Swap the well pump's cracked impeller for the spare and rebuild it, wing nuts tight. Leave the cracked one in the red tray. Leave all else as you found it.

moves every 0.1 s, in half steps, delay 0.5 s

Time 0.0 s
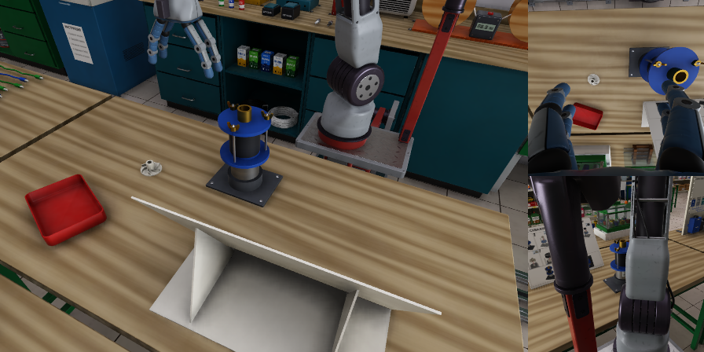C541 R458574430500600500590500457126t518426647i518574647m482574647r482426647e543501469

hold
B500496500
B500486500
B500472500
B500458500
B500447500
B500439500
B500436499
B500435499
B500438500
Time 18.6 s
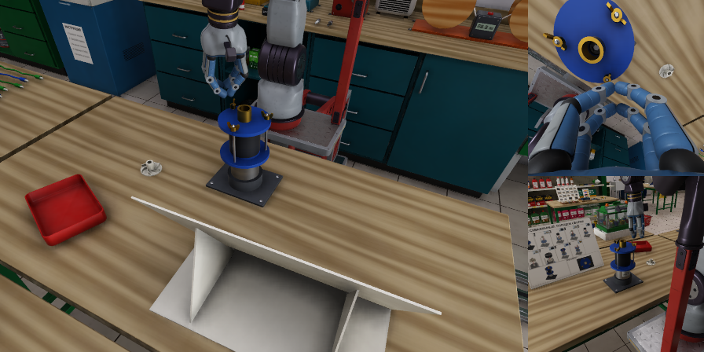C541 R479588430495599513406500466000t518492645i518506646m482507646r482494646e516497505

R500504500t500501501r500500501
R499516499t500503500m500498500
R500530497t500500499i500498499m500500499r500500499
R501530499t500504498i500490496m500493497r500507497
R500520497t500509495i500484492m500487493r500513493
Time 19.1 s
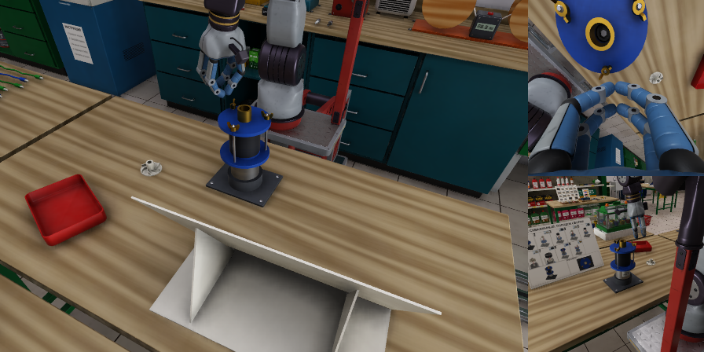C541 R477588431488598517418500443000t518491646i518506647m482508646r482493646e516497504

R498508487t500511495i500482491m500484492r500516492
R500502473t500504498i500493496m500494497r500506497
R513500474t500501499i500496498m500498499r500502499
R528500485i500497498
R541500503
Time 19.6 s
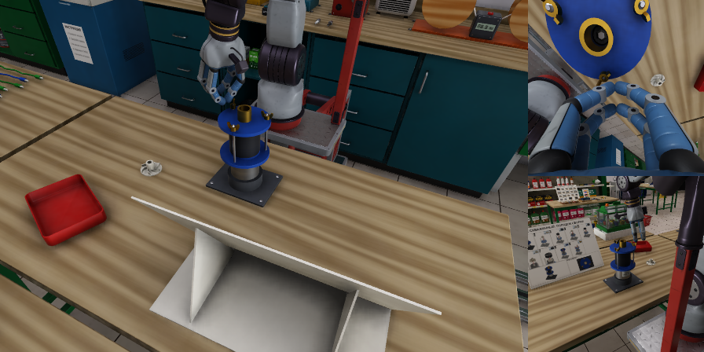C541 R477593430488598517418500443000t518492646i518505647m482507646r482494646e515497502

R546500518
R541500532t500504498i500490495m500492496r500508496
R528500537t500504498m500492497
R510500534t500501500i500496499m500498499r500502499
R496498528i500497499
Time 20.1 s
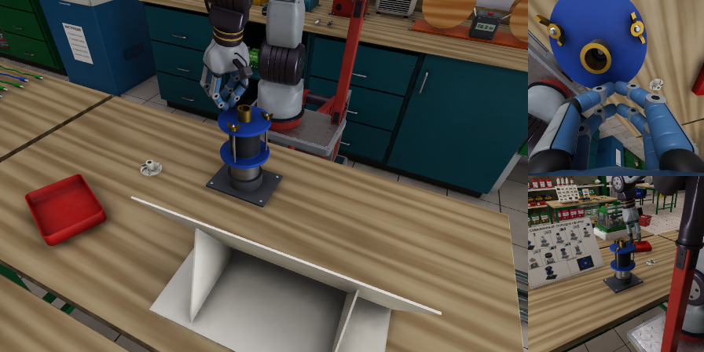C541 R480594426488598517418500443000t518493645i518505646m482507645r482494646e514498498

R494486516t500499500i500501500m500501500r500499500
R497476503500506500500t500495500i500507500m500505501r500494501
R498478490494532497500t500493500i500510500m500508501r500491501
R495488485487562493500t500494501i500509501
R492494482481578494500t500498501i500505501r500496501
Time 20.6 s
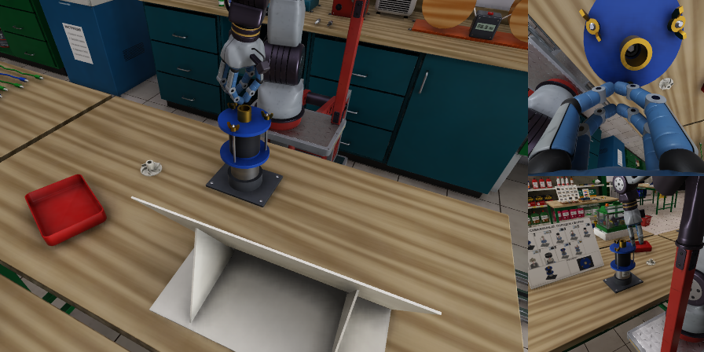C541 R487594433488598517418500443000t518492646i518505646m482507645r482494645e517497507

R489498482481582497500m500501500
R492500482480582498500
R494500483480578501500r500501500
R497500489487550502500t500501500i500499500
R498500496m500499500
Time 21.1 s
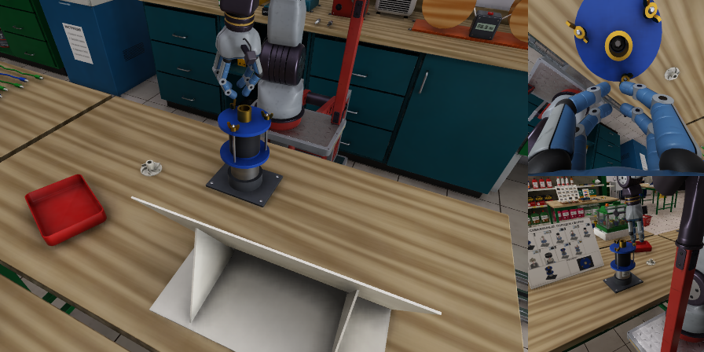C541 R486590432496599513405500469013t518485646i518514647m482514646r482486646e518497509

Rt500501500r500501500
hold
R500502500500502500500
R500512500500508500500
R500522500500512500500
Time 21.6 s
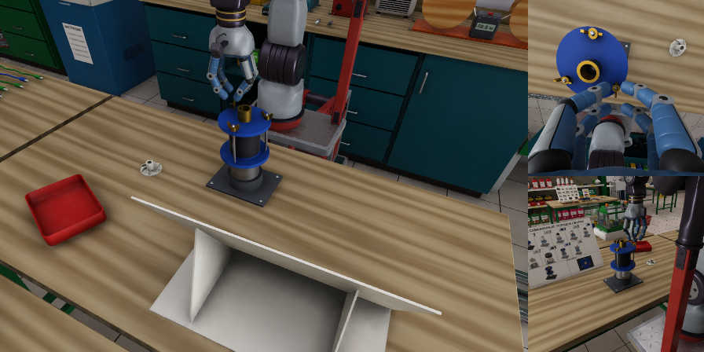C541 R484590428500600500404500527013t518486647i518514647m482515646r482485647e519498511

R500526500500510500500
R501524501t500502500i500498500m500499500r500502500
R501518501t500505500i500494500m500496500r500505500
R500508500t500505500m500496500r500505500
Rt500505500i500494500m500496500r500506500
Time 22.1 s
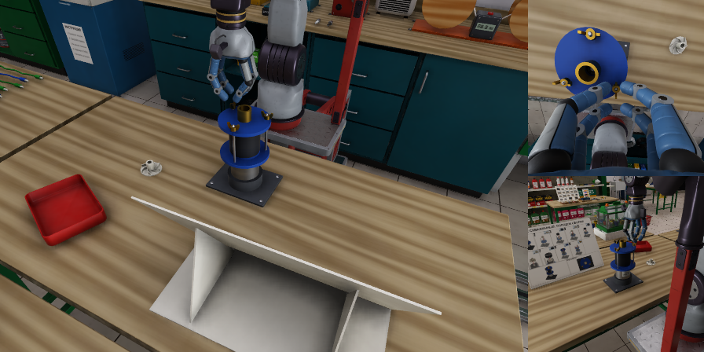C541 R485591428500600500404500530011t518486647i518514647m482514646r482486647e519498511

Rt500505500i500494500m500495500r500506500
Rt500500499i500499499
R500502500t500499500m500495500
Rt500508497i500488495m500492497r500509496
Rt500518492i500476488m500480488r500522487
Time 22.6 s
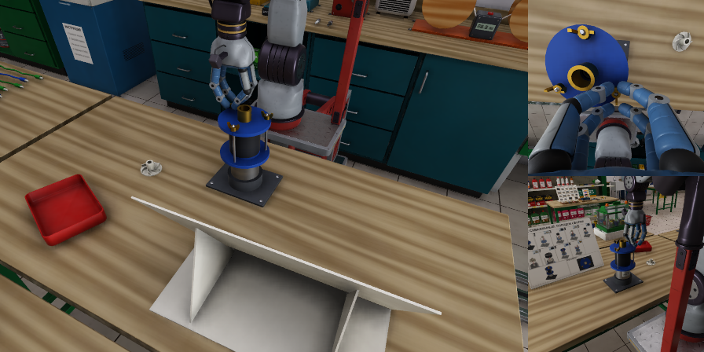C541 R485596428500600500406500534002t518491647i518509647m482511646r482491647e518498509

Rt500525486i500466479m500469479r500533478
R500498500t500525485i500465477m500469479r500533477
hold
R500496500
R500496500
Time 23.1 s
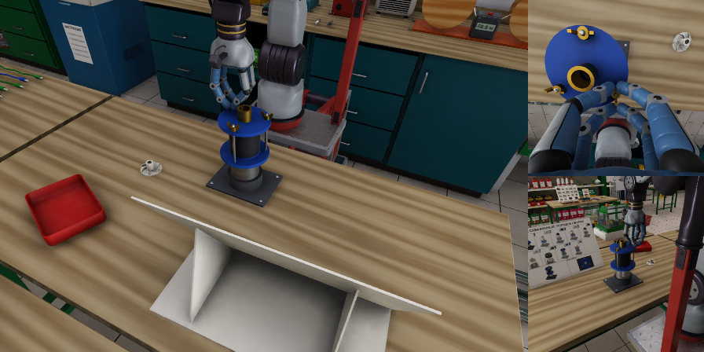C541 R485596428500600500406500534000t518493647i518507647m482507647r482495647e518498509

R500494500
R500492500
R500486500
R500478500
R500472500
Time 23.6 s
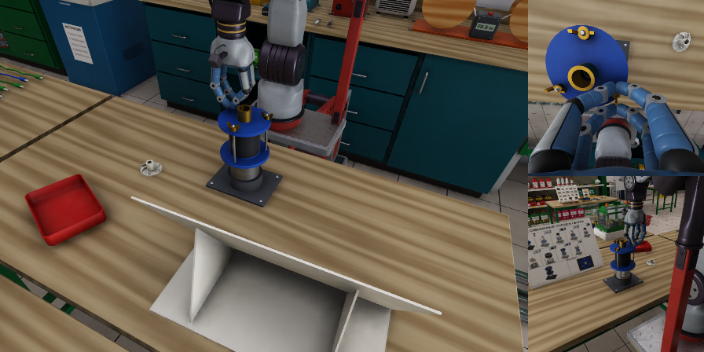C541 R485595428500600500406500534000t518494646i518507647m482506645r482496646e518498509

R500470500
R500480500
hold
hold
R489484506500470500500
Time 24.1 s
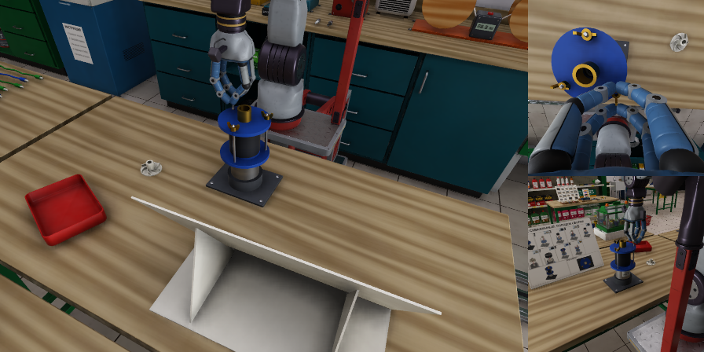C541 R485592428500600500406500534000t518494646i518507647m482506645r482496646e519498510

R474472514500440500500
R449484529500424500500
R427516538500422500500
R420550543500420500500
R424574539501420501500
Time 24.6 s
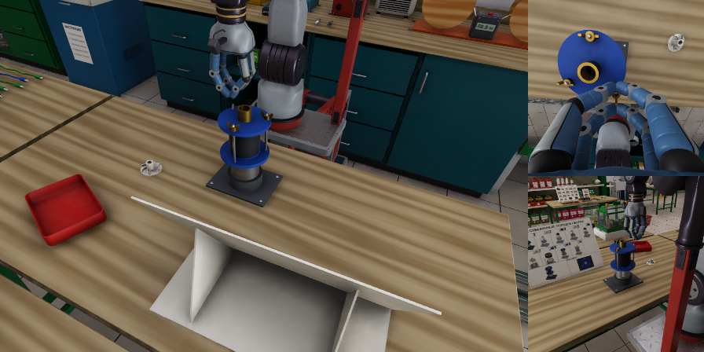C541 R485588429500600500405500532000t518494646i518507647m482506645r482496646e519498512

R436594534501418501500
R449604526501418501500
R464612518500420503500
R476616511500420503500
R487618505500420500500
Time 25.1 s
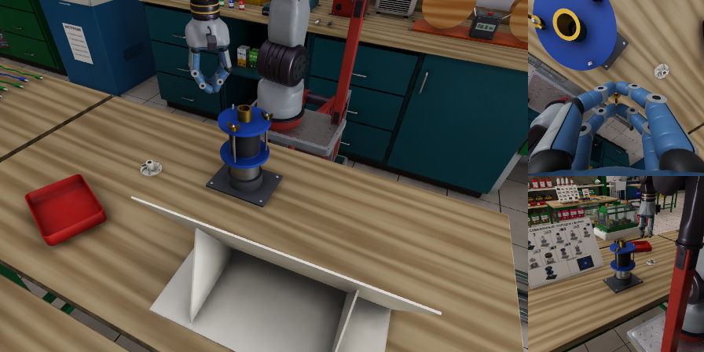C541 R471589436501600499404500473000t518494646i518507647m482506645r482496646e520498511

R494618500500420500500
R501606496499420501500
R505588494499422501500
R507564495500432500500
R506548497500444500500t500519490i500473485m500476486r500525485
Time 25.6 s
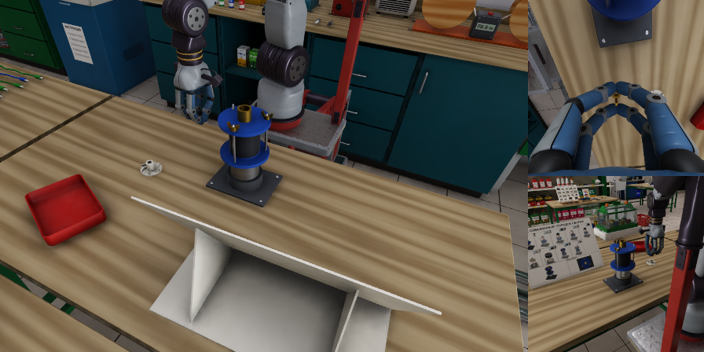C541 R459616442500600500445500416000t518494646i518507647m482506645r482496646e510498498

R503534500499468501500t500507497i500490496m500491496r500509496
R500526500499488501500t500499500i500500501m500500501r500500501
R500514500i500501500m500501500r500499500
R500508500t500500499
R500502500t500500499i500500499m500500499r500500499
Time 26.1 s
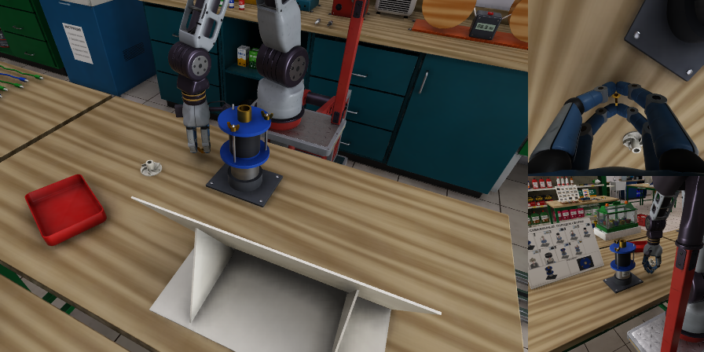C541 R459641441501600500510500401000t518494646i518507647m482506645r482496646e496502482

Rt500498499i500502499m500502499r500498499
Rt500494500i500506499m500505500r500494500
Rt500494500r500494500
Rt500499500i500501500m500502501r500498500
R500488500t500504500i500496500m500496500r500505500
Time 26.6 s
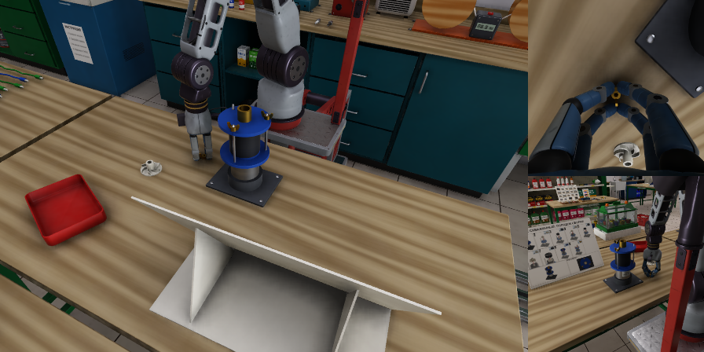C541 R459647441500600500525500403001t518492647i518509647m482508646r482494647e492504478

R500470500500498500500m500496500r500505500
R500444500500492503500t500504500i500495500m500495500r500505500
R501426499499482504500t500504500i500495500m500496500r500504500
R504406496497474506500t500504500i500495500m500496500
R507392490497472506500t500504501m500496500
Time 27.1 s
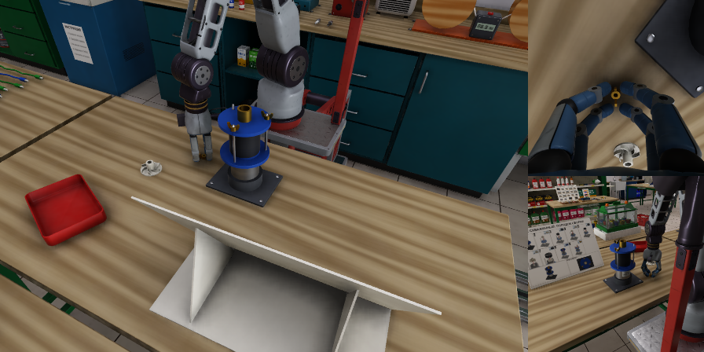C541 R459647441500600500525500403010t518487646i518513646m482512646r482489646e492504478

R509382484497472506500t500503499i500495498m500494498r500507497
R512382478499474504500t500504498i500493497m500492497r500508497
R517386470499474504500t500504498r500507497
R521390459497472506500r500507497
R529396448497472506500
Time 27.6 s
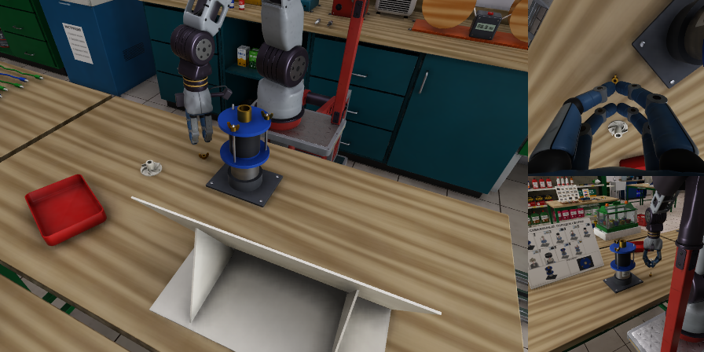C541 R459629440497600498538499407000t518493647i518507647m482507647r482494647e503499490

R534404436496472504500
R541420423496474504500m500493497
R547436413494474503500r500506497
R553460404494472503500
R554484403494472503500t500503498m500494497
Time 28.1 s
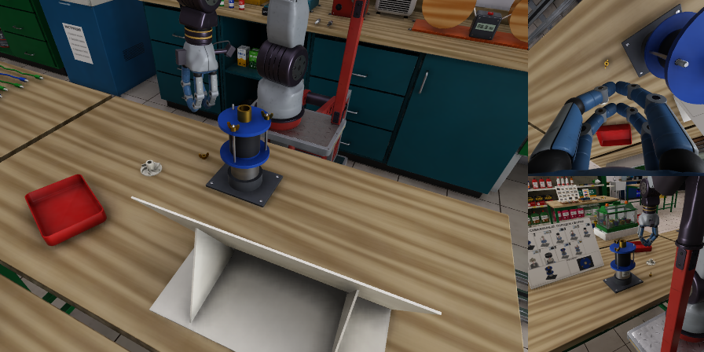C541 R463602434493600495557500418000t518494647i518506647m482506647r482494647e517497506

R549508412494472503500
R537522431494472503500r500506497
R524532457493474502500
R513534477493476502500r500505497
R505526491496484502500i500495498
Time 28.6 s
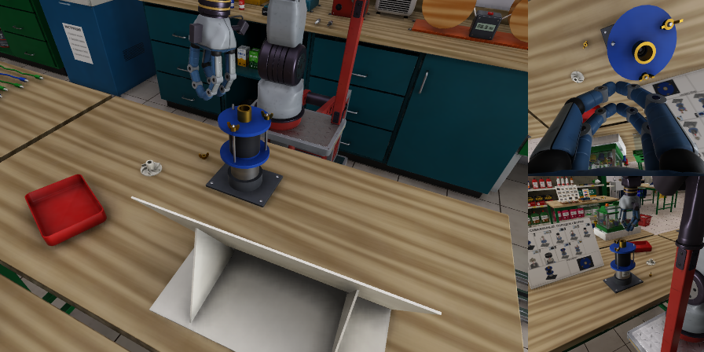C541 R475582411490599489577500436000t518494647i518506647m482506647r482494647e516497505

R503512497497492500500m500495498
R500502500
Rt500503499
Rr500505498
R500510500
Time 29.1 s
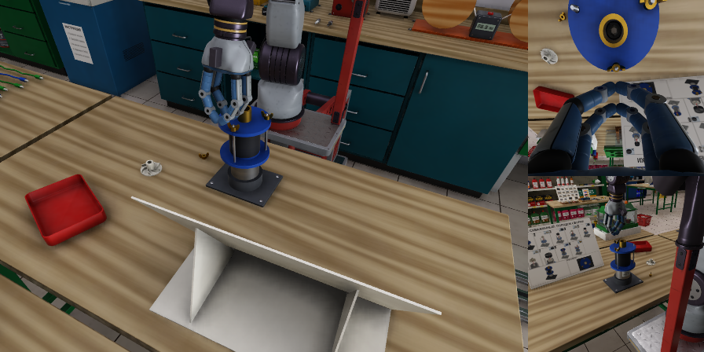C541 R483588398491598482589500455000t518493646i518506647m482506647r482494647e514498496

R500526500m500496498
R500532500
R500526500i500496498
R514514497t500502498
R534506493
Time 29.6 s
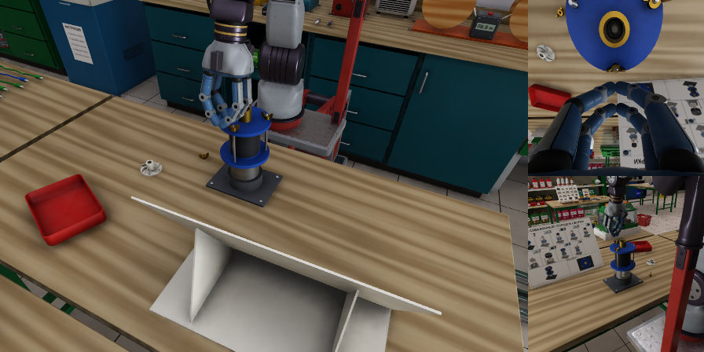C541 R483589398491598481590500457000t518493647i518506647m482506647r482494646e514498496

R542500498m500496498r500504498
R534500510
R517498526
R499500534t500506498i500493497m500493497r500507497
R477500536t501509496i500487493m500487493r500513493
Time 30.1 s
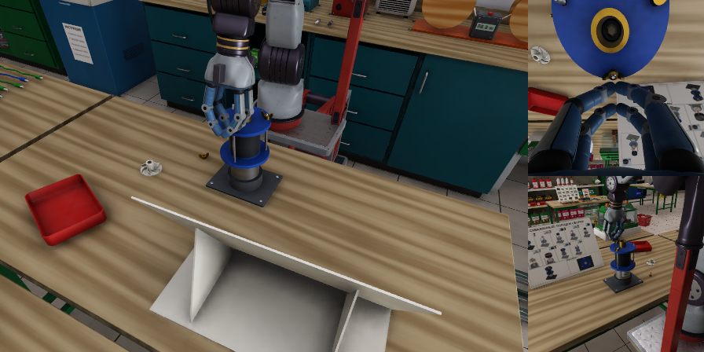C541 R484595397491598481590500457000t518493646i518506646m482506647r482494646e513498494

R462502533t501510495i500485491m500485491r500516491
R451500523t501501499i500494497m500496497r500505497
R449500508t500499500i500496499m500498499r500502499
R461500489t500499500i500497499
R478500474
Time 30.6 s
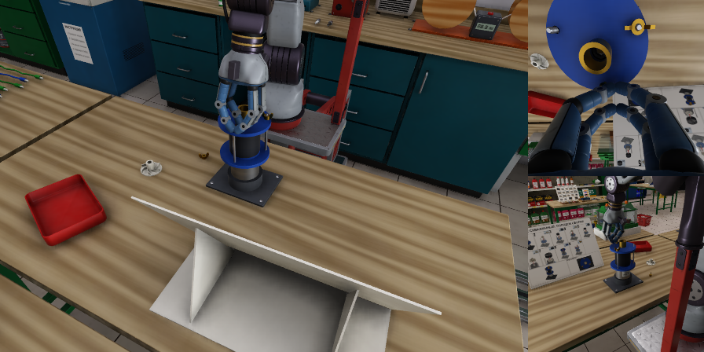C541 R489595402491598481590500457000t518495645i518506646m482506646r482494646e515498498

R499500466
R521500462t500502499
R538500467
R549502477t500503499
R548504492
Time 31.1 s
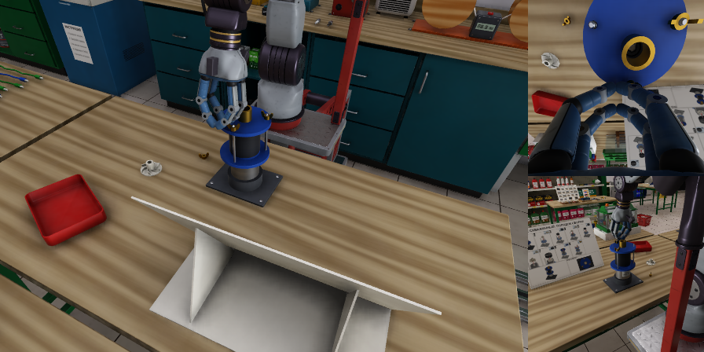C541 R479595405492598481590499457000t519493645i518507646m482507646r482494646e514498499

R541502508
R524500524t500505498i500495498m500494497r500506497
R506500535t500509496i500489495m500488494r500512494
R483500536t500510495i500486493m500486492r500514492
R465500535t501505498i500492496m500491496r500509496
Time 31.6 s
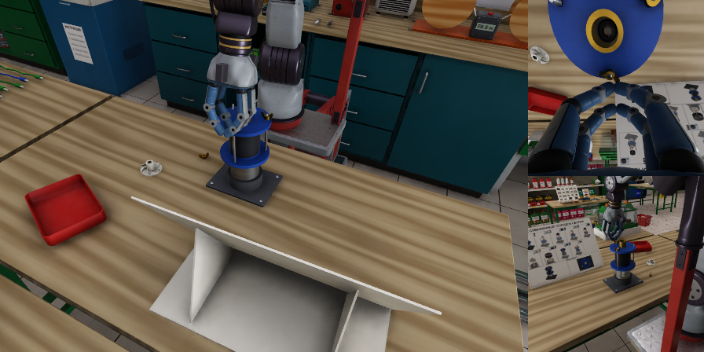C541 R486595397491598481590500457000t519492646i518505646m482507646r482494646e513498493

R453500525t501499500i500499499m500499499r500501499
R448500512t501493502i500502501m500506502r500494502
R459500492t500496501i500503501m500504501r500496501
R474500478i500500501m500504502
R496500466i500498500m500501501r500499501
